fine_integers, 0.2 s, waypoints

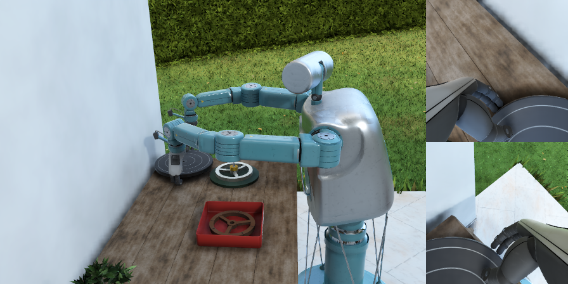R 683 -196 30, -5 67 -74, 5 -74 -67, 37, tips 15 20 124, 24 73 125, 6 73 125. L 667 37 31, 5 -67 -74, 5 -74 67, 37, tips 15 -21 125, 24 -73 125, 6 -73 125. Base. Camera 208 1507 800, 19 -90 -38, -98 -18 -6
68291,-19636,3033,-24051,-814,381,3730,1539,2042,12420,2382,7286,12531,617,7258,12497,66721,3656,3135,24089,843,331,3667,1506,-2129,12462,2382,-7317,12509,637,-7275,12532,0,0,0

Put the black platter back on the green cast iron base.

68238,-18715,3134,-24045,-822,369,2842,1535,2509,12419,2384,6848,12531,618,6895,12498,66807,2639,3035,24079,894,351,2717,1505,-2666,12462,2383,-6950,12509,638,-6839,12537,-1,-4,0
